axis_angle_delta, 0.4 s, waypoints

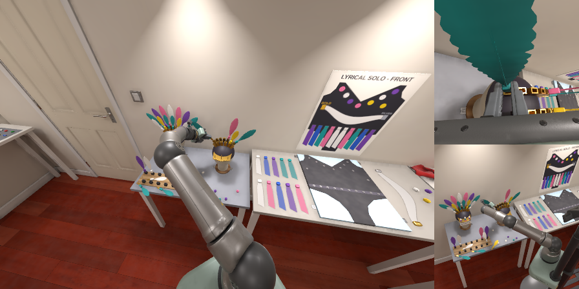R 741 -197 277, 19 -82 -55, -42 -57 71, 12. Base. Head -27 40. Camera 8 111 876, 68 -35 -64, -45 -89 0

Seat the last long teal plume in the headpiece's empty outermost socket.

position: -0.5 -0.5 -0.9; rotation: 0.58 0.48 -0.65 0.1; gripper: 0.0
base: 0.0 0.0 0.0
